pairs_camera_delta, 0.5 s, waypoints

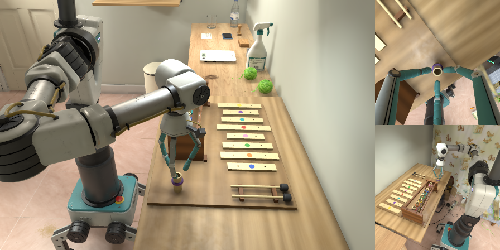R -29 129 865, 0 82 57, -94 19 -28, 33, tips 0 -23 199, 20 12 199, -20 11 200. Base. Camera 699, 0 -82 -57

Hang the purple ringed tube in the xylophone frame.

position x=+0 y=+22 z=+15 rotation rx=+0.1 ry=-0.3 rz=-0.2 grip=+1 thumb thumb_x=+0 thumb_y=-1 thumb_z=+0 index index_x=+1 index_y=+0 index_z=+0 middle middle_x=-1 middle_y=+0 middle_z=+0 | base forward=+0 left=+0 turn_left=+0.0
